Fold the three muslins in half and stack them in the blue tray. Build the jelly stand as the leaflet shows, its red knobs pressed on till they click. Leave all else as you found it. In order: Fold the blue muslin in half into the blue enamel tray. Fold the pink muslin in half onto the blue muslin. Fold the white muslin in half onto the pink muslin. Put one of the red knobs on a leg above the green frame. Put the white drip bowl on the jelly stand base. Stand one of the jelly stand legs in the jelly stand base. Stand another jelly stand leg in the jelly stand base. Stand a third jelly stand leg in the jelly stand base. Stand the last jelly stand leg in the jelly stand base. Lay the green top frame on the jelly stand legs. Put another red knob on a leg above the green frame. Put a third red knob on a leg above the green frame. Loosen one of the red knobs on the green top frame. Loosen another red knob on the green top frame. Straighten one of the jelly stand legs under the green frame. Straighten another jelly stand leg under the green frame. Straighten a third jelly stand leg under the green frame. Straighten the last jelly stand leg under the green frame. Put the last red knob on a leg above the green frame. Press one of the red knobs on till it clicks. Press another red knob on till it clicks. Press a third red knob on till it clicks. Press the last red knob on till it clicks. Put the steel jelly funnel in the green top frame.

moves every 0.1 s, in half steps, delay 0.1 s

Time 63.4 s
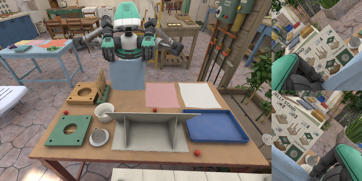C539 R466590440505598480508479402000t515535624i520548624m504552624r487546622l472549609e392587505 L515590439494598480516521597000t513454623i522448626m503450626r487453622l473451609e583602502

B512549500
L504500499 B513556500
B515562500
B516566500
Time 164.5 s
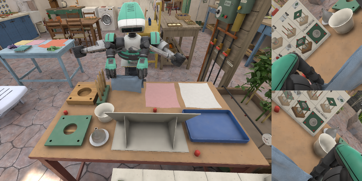C539 R458627453499600499507499400000t515533624i519546624m505545624r488547621l473580609e380602510 L505627452501600498522501597000t511456624i521448626m504437624r488449622l472446609e584620495

R505464496 L506462498
R504478499 L504478499
R502490499 L502490499
hold
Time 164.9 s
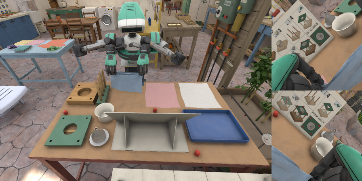C539 R459622453499600499507499400000t515533624i519546624m505545624r488547621l473580609e381600508 L506622452501600498523501597000t511456624i521448626m504437624r488449622l472446609e583618494

hold
hold
hold
hold
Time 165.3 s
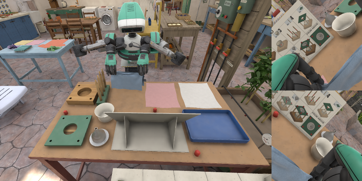C539 R459622453499600499507499400000t515533624i519546624m505545624r488547621l473580609e381600508 L506622452501600498523501597000t511456624i521448626m504437624r488449622l472446609e583618494

hold
hold
hold
hold
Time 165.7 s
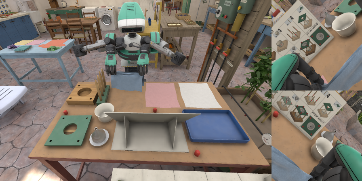C539 R459622453499600499507499400000t515533624i519546624m505545624r488547621l473580609e381600508 L506622452501600498523501597000t511456624i521448626m504437624r488449622l472446609e583618494

hold
hold
hold
hold
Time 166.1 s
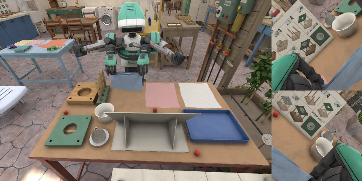C539 R459622453499600499507499400000t515533624i519546624m505545624r488547621l473580609e381600508 L506622452501600498523501597000t511456624i521448626m504437624r488449622l472446609e583618494

hold
hold
hold
hold
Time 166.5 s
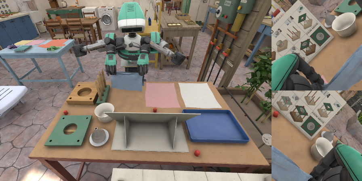C539 R459622453499600499507499400000t515533624i519546624m505545624r488547621l473580609e381600508 L506622452501600498523501597000t511456624i521448626m504437624r488449622l472446609e583618494

hold
hold
hold
hold
hold
